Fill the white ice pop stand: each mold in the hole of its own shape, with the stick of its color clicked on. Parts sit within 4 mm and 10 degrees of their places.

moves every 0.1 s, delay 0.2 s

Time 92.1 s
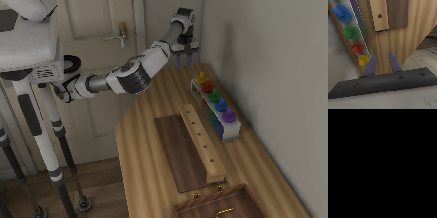C539 R519680538500600500405500469036e473640462

done
